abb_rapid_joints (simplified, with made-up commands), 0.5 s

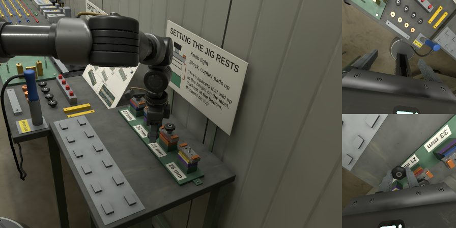R joints 105 60 -127 88 -67 9 -11, 494 -526 100, 0 1 -100, 79 61 0, 35. L joints 127 28 -88 136 -78 36 -157, 352 159 350, 0 0 -100, 0 -100 0, 110. Torso joints 787. Base. Camera -126 -1008 683, 70 48 -53, 61 -79 10
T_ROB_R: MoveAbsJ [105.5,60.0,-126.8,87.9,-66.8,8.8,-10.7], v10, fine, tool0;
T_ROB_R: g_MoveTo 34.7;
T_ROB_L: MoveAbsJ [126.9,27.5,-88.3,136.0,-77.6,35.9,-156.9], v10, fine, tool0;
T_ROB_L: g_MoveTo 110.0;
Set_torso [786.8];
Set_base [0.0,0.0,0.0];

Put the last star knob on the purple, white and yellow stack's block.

T_ROB_R: MoveAbsJ [109.3,57.9,-133.3,74.7,-66.3,16.6,-84.2], v150, fine, tool0;
T_ROB_R: g_MoveTo 23.0;
T_ROB_L: MoveAbsJ [126.9,27.5,-88.3,136.1,-77.5,35.9,-156.8], v10, fine, tool0;
